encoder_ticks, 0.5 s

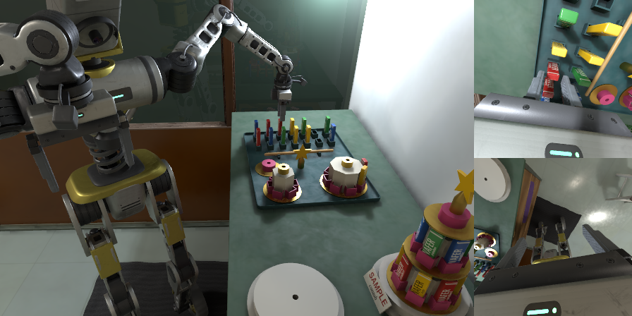R joints 126 32 -96 99 -58 98 -113, 389 -108 1220, 0 0 -100, 0 -100 0, 110. L joints 61 131 -109 85 -61 53 0, -7 670 933, 0 0 -100, 86 -51 0, 35. Torso joints 470. Base. Camera 887 -159 1525, -69 47 -55, 57 82 -2
3482,2412,953,3171,1390,3166,767,110,2741,3541,806,3011,1348,2654,2044,35,470,0,0,2048

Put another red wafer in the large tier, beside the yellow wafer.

3482,2413,953,3171,1390,3166,767,110,2760,3518,766,2998,1349,2624,2042,35,470,0,0,2048
